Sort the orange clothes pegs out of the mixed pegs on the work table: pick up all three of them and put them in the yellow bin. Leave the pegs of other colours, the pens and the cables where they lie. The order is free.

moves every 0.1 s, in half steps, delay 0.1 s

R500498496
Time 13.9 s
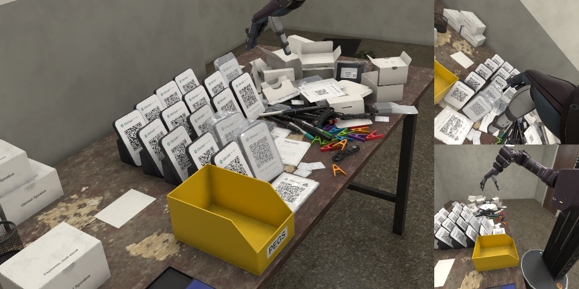C530 R517593522500600500420500560080t513490603i518589604m503590605r489590602l476588586e600546531

hold
Ri499500500m500494500r500499500
R500500498i497500500m500472495r500483501l501493503
Ri496500500m501453477r501456489l503469505
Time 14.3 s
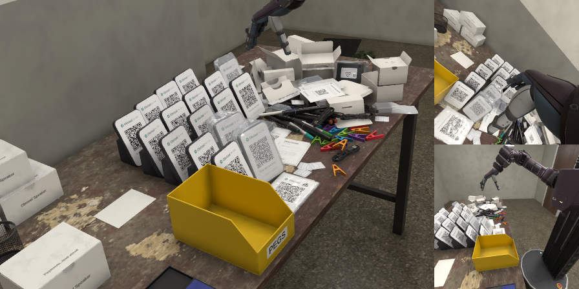C530 R517593522500600500420500560080t513490603i518589604m503589605r489590602l476588586e600546531

Ri496500500m502456463r502447464l506449489
Rm502475466r502463455l505453465
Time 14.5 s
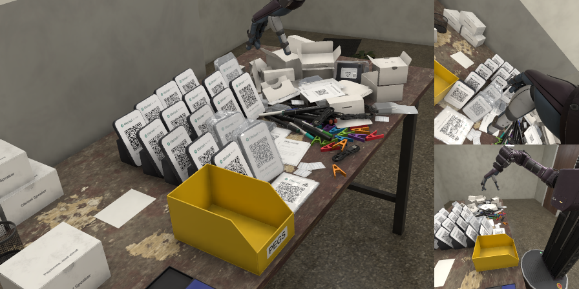C530 R517593522500600500420500560073t513490603i515589604m503562600r490571602l477578590e600546531

Rm501492480r501486465l504475460
Rm500498493l501496474
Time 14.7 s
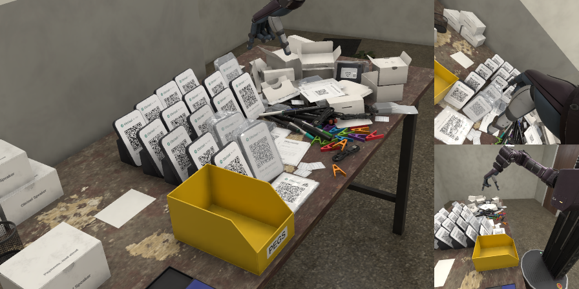C530 R517593522500600500420500560060t513490603i513588604m505538569r491534565l483533567e600546531

Rm500499495r500500496l500501493
R502502498t500505501i500495501r500500498l500501497
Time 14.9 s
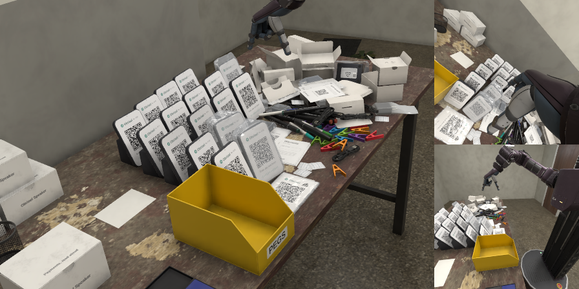C530 R517593522500600500420500560060t513489603i513588604m505537565r491534557l482533552e600546531

R510516501500498500500t500511501i500488501
R522536503500496500500t500514501i500488501
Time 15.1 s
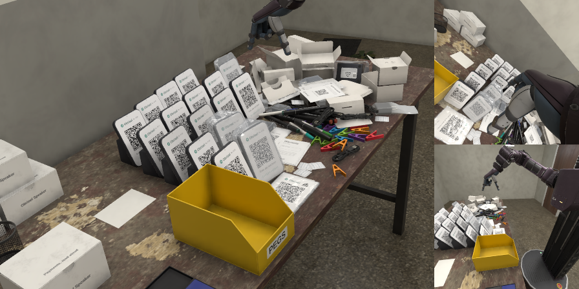C530 R517593522500600500420500560058t513490604i513586605m505536563r491534557l482533552e600546531

R536558508500488500500t500513500i500492499
R545576511500480500500t500512500i500492499
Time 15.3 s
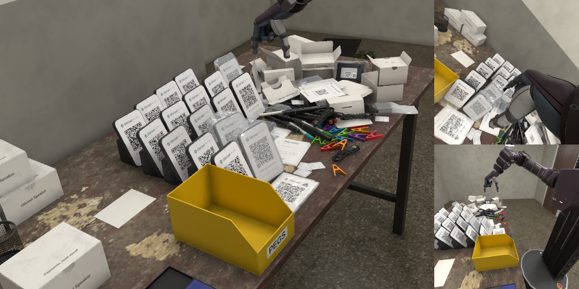C530 R519598523500600500419500558042t513501605i513575606m505536562r491534556l482533550e604550534

R553590514500474500500t500513500i500490500
R555596516500472500500t500507500
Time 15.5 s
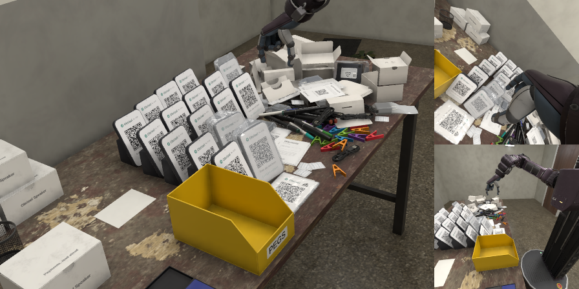C530 R524606524500600500414500552033t513508604i513571605m505536562r491534556l482533550e609555537

R555596516500472500500t500508499i500492499m500500499r500500499e562556524
R555596514500472500500t500501500i500496500m500501500r501500500e561554518
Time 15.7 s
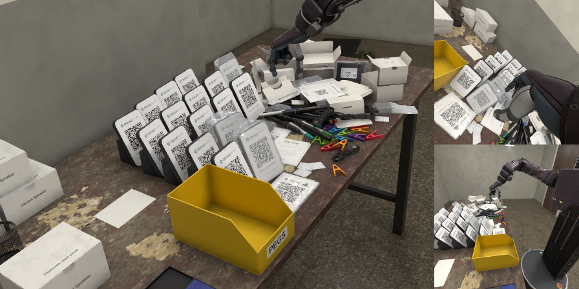C530 R530615526500600500410500543024t513514605i513565606m505536562r491534556l482533550e615561540

R557596514502472500500t500502500r501500500e563556514
R557596514500472500500t500507499i500491499r500500499e561556510
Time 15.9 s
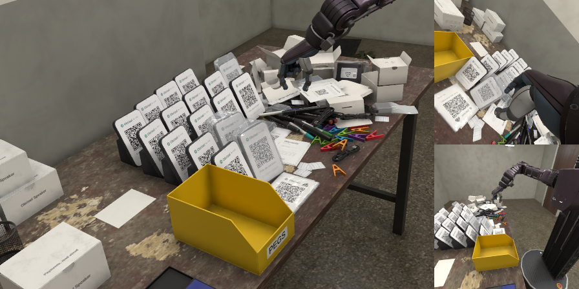C530 R535625528500600500406500535021t513516604i513562605m505537562r492534555l482533550e621567541

R557598516500472500500t501519496i502480495m500500497r500500498l500500498e558554506
R555596516500472500500t500500501i500501500m500499500r499500500l501500500
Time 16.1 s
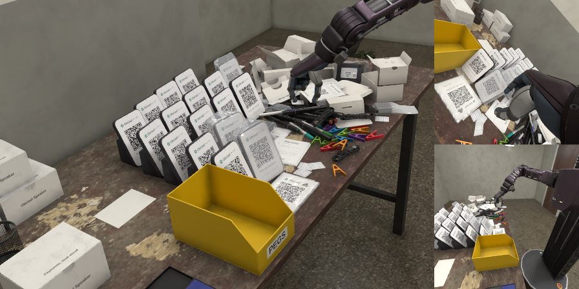C530 R541634529500600500403500525016t513519604i513558605m505537562r492534555l482533550e627572542

R553596516500472500500t499495501l500500501
R555596516500472500500t499490502m500500502l500500501e542546497
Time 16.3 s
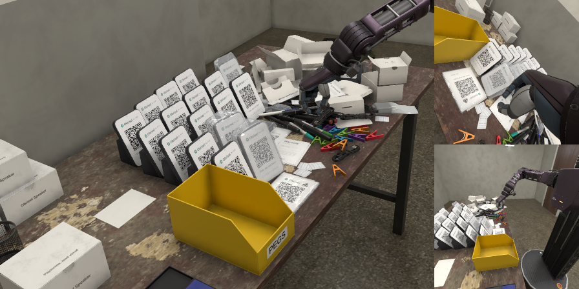C530 R546644531500600500401500516008t513524604i514553604m505536561r492533554l482533549e631576542

R551588516500476500500
R545576513502480500500
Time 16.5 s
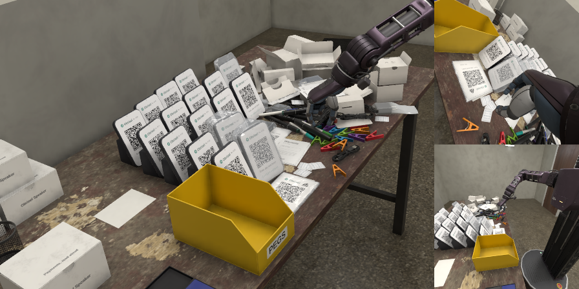C530 R551653533500600500400500507018t512518605i513561605m505536562r491534555l482533550e634581542

R536560508502488500500
R526546506500494500500
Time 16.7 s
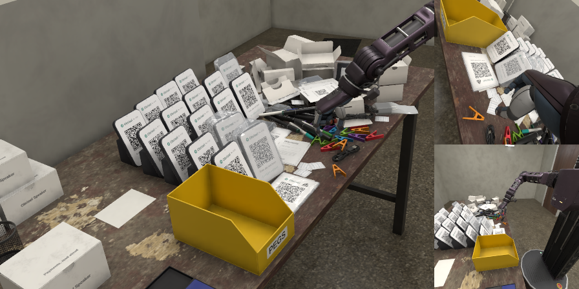C530 R556660534500600500400500500019t512517605i513562605m505537562r491534555l482533550e636583541

R514526503
R506510500
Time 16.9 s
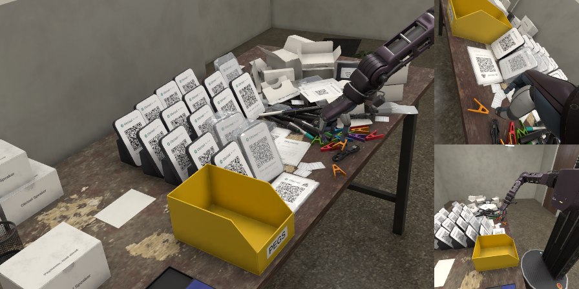C530 R558664535500600500400500499019t512517605i513562605m505537562r491534555l482533550e636583541

hold
hold
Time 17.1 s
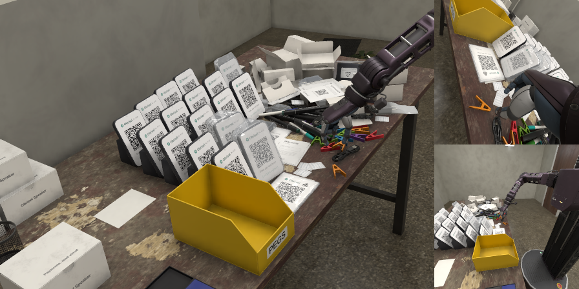C530 R558665535499600500400499499019t512517605i513562605m505537562r491534555l482533550e637584541

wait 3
R498498496
hold
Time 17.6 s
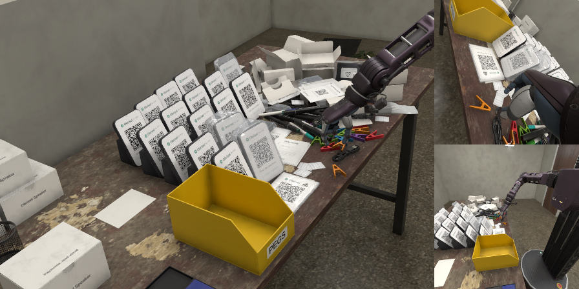C530 R558665535500600500400500499019t512517605i513562605m505537562r491534555l482533550e637584541

R498498496
hold
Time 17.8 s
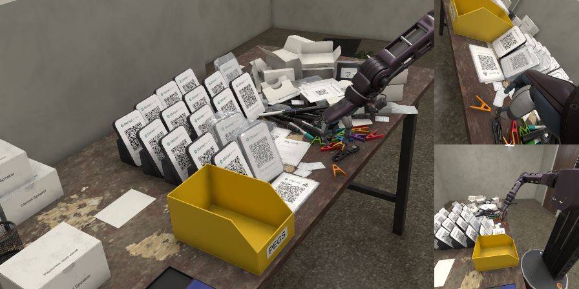C530 R558665535500600500400500499019t512517605i513562605m505537562r491534555l482533550e637584541

hold
R501518492
R501536488
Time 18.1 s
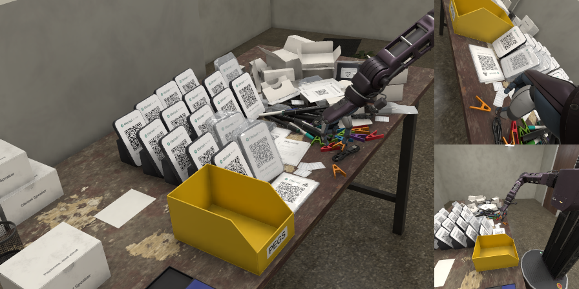C530 R558666535500600500400500499020t512517605i513562605m505537562r491534555l482533550e636584541

R501554484
R501556484
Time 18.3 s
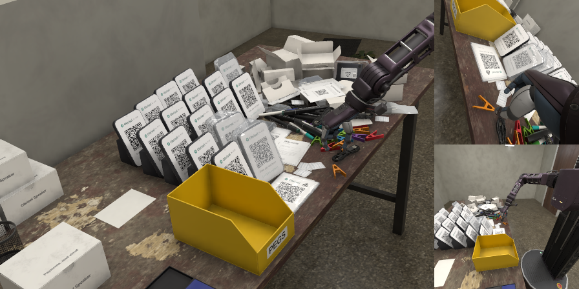C530 R558671533500600500400500499020t512517605i513562605m505537562r491534555l482533550e635588541

R501556486
R501548492500500498500
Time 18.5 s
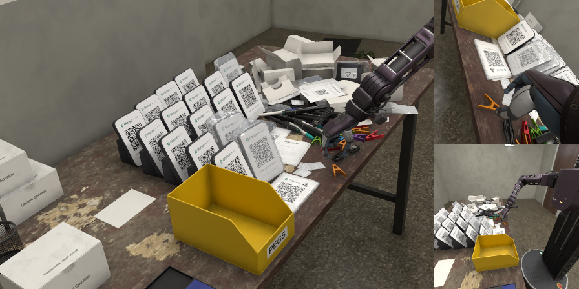C530 R559677532500600500400500499020t512517605i513562605m505537562r491534555l482533550e634592541

R500542494
R500532496
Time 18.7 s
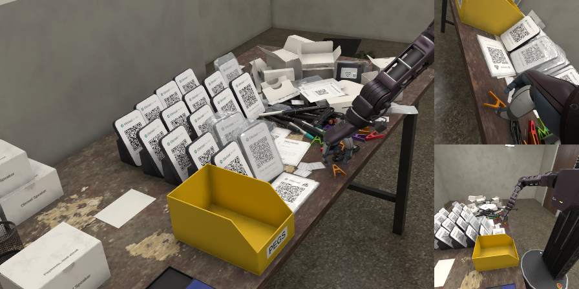C530 R559680532500600500400500499020t512517605i513562605m505537562r491534555l482533550e633593541

R500524498
R500516500
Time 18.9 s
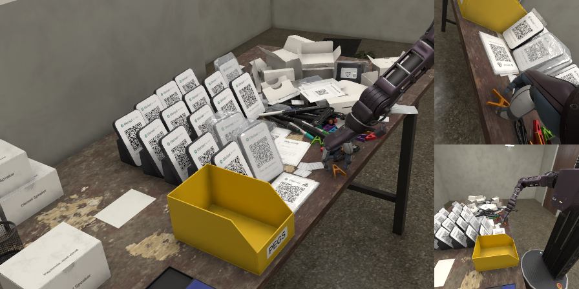C530 R559683532501600500400501499020t512517605i513562605m505537562r491534555l482533550e632595541

R500510500
hold
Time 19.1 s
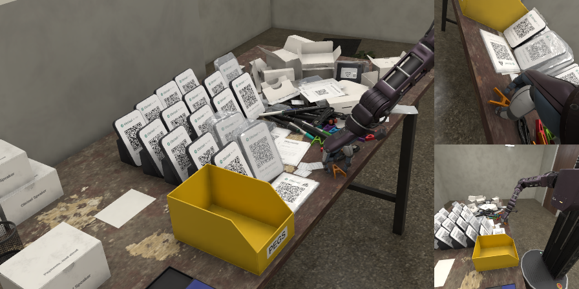C530 R559685532501600500400501499020t512517605i513562605m505537562r491534555l482533550e631597541

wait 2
Rt501506500i500495500
hold
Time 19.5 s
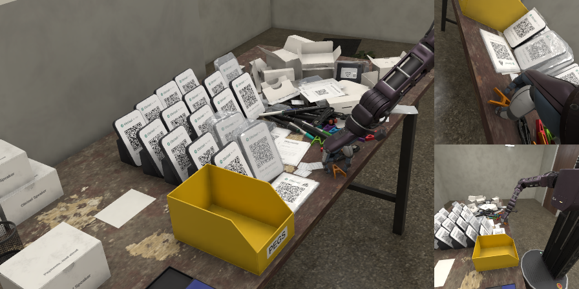C530 R559685532500600500400500499019t512517605i513562605m505537562r491534555l482533550e631597541

hold
R500502498t500505500i500494500
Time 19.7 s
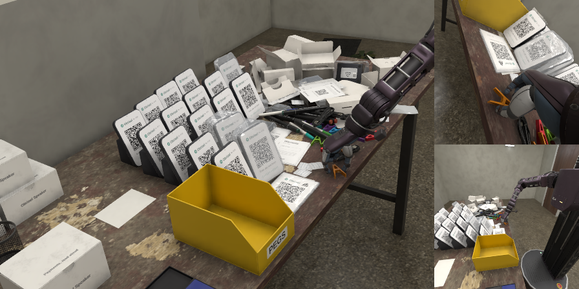C530 R559685532500600500400500499013t513522605i513559606m505537562r491534555l482533550e631597541

Rt500504500
Rt500504500i500494500
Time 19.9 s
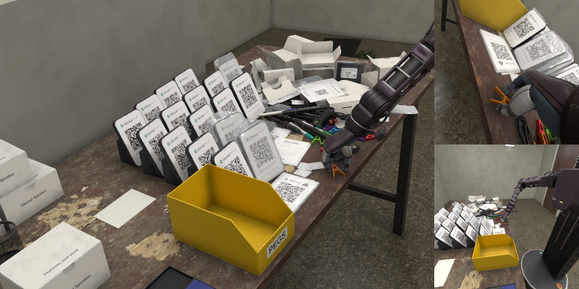C530 R559685532500600500400500499011t513524605i513558606m505537562r491534555l482533550e631597541

Rt500505500i501493500
Rt500503500
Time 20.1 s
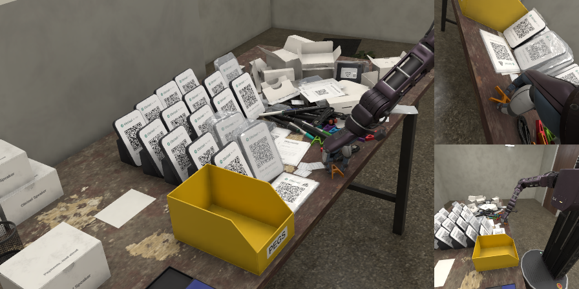C530 R558685532500600500400500499008t513525605i513557606m505537562r491534555l482533550e631597541

Rt500504499i501493498m500500499
Rt500509497i501488496m500500497r500500498l501500498
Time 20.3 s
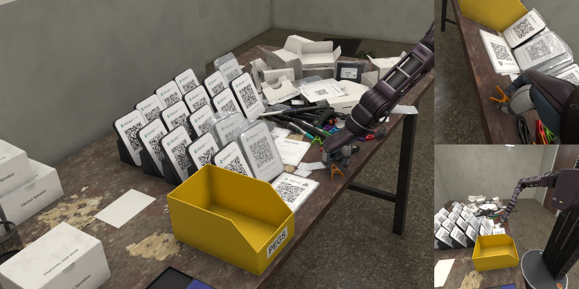C530 R558685532500600500400500499007t513526605i513556607m505537562r491534555l482533550e631597541

R502500498
R502490498t501511497i502488497m500500497r500500497
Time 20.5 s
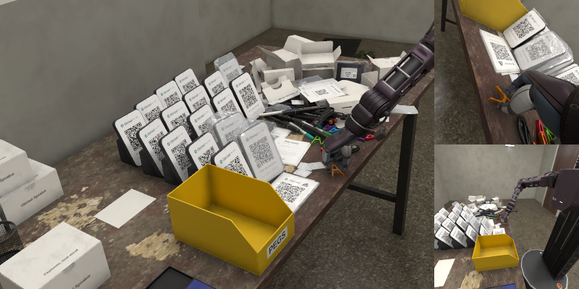C530 R559685532500600500400500499007t513526605i513554606m505537561r491534554l482533549e631597541

R500478498i502489497m500500497l501500498
R498466498t500508498i501492498r500500498
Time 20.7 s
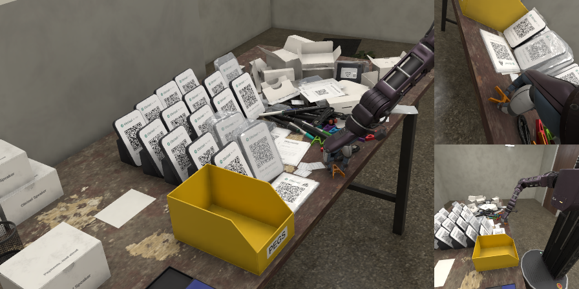C530 R559684532501600500400500499006t513526605i513554606m505537559r491533553l482533548e632596541

R498458498t500506498i500494498m500500497r500500498l500500498
R500450498r500501498
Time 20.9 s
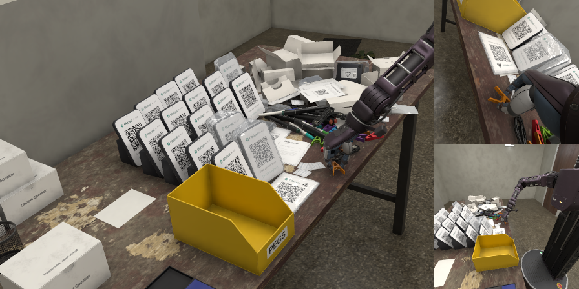C530 R559680532500600500400500499007t513526605i513554606m505537558r492533552l483533547e633593541

R500456498t501507498m500500499r500501499l500501499
R500476498i501494499
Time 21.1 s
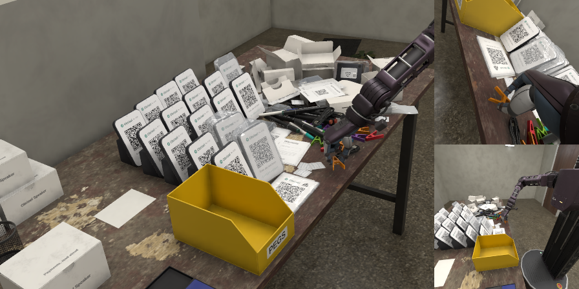C530 R559675532500600500400500499007t513526605i513554606m505537556r492534551l482533546e634590541

hold
R498500498
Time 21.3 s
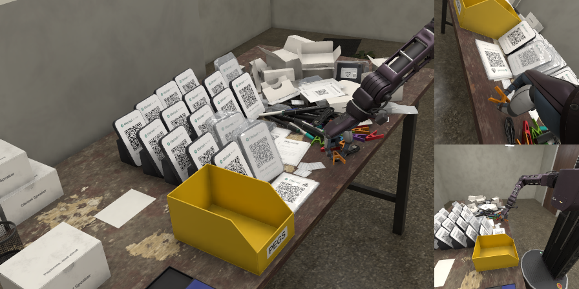C530 R559674532500600500400500499007t513526605i513554606m505537556r492534550l482534546e635590541

hold
R496496496
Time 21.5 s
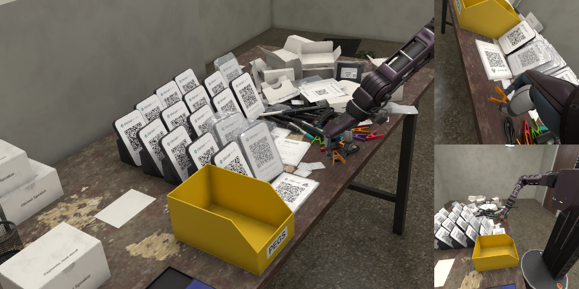C530 R559674532501600500400501499007t513526605i513555606m505537556r492534550l482534546e634590541

R483478487
R464456475
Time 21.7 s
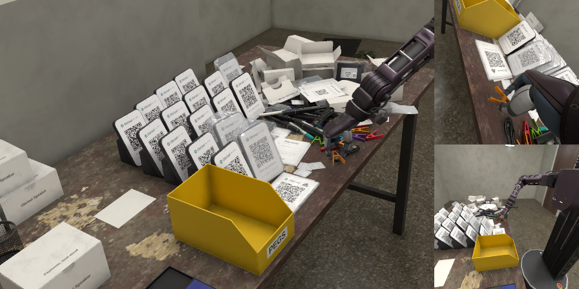C530 R558673531501600500400501499007t513526605i513555606m505537556r492534550l482534546e634590541

R443438460500504500500e466484506
R427428451500510500500e447484506
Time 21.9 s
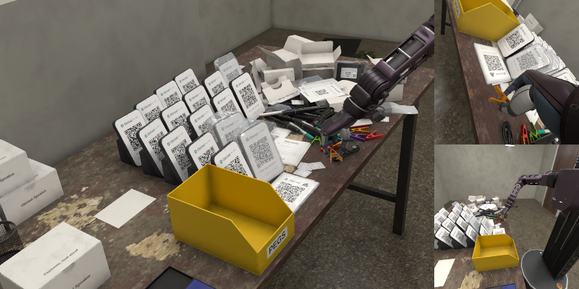C530 R554668529501600500400501499007t513526605i513555606m505537556r492534550l482534546e631588542

R419428446502514500500e433486505
R416432444502516500500e425486505
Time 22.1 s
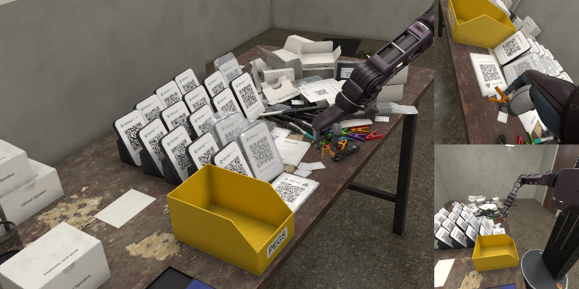C530 R549663525501600500400501502007t513526605i513555606m505537556r492534550l482534546e628587542

R410438440500516502500e406486498
R408446438500516502500
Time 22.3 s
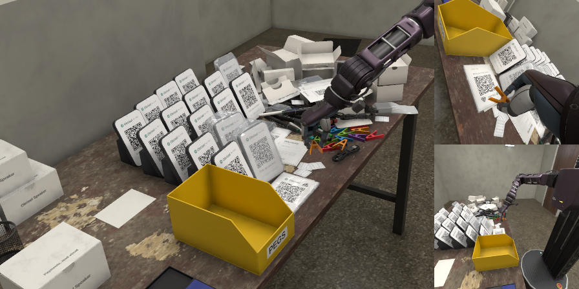C530 R539655519501600500400500509007t513526605i513555606m505537556r492534550l482534546e616585543

R404454435500514502500
R402464433500514500500
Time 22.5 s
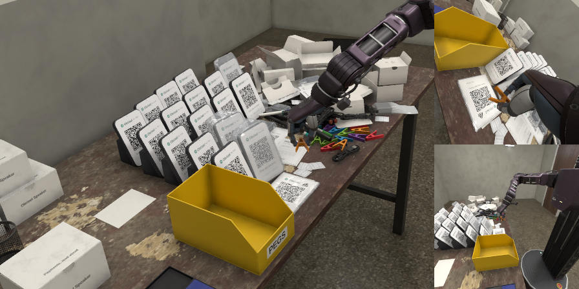C530 R530650513500600500401500514007t513526605i513555606m505537556r492534550l482534546e605584541

R400474433500516500500
R400482431500516500500
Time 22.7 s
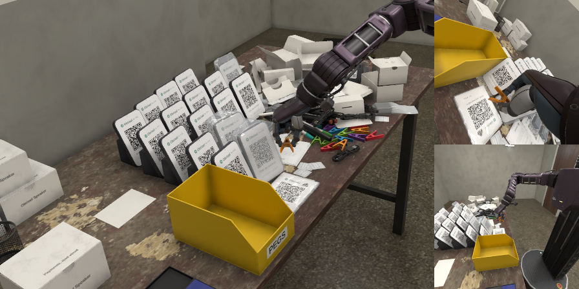C530 R520647506500600500402500519007t513526604i513555606m505537556r492534550l482534546e594584538

R398490431502516502500
R396496431502516502500
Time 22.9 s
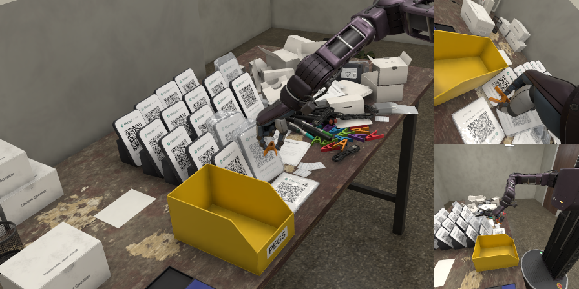C530 R513645502500600500403501523007t513526604i513555606m505537556r492534550l482534546e588584536

R398500431500516502500t501508498i501491498
R398504431500514500500t501509498r500501499
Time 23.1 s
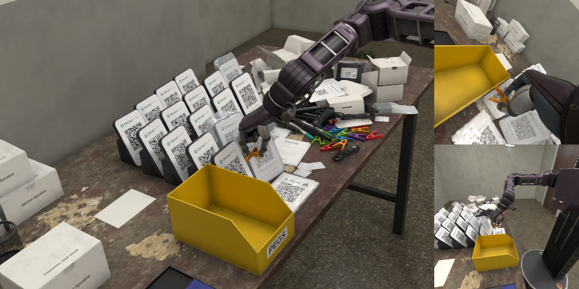C530 R500645494500600500404500529007t513526604i513555606m505537556r492534550l482534546e572586525

R406522435502510500500t501510498i501490497m500500499l500500499
R416544442502506502500t501511497i502489496m500500498r500501498
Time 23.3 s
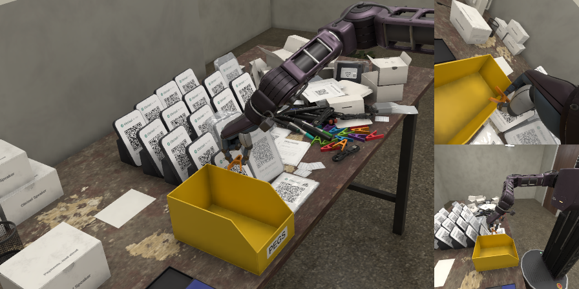C530 R492645489500600500406500533006t513526605i513554606m505537556r492534550l482534546e568586521

R441578458l500500498
R467604478500502502500i502489497m500501498r500501498
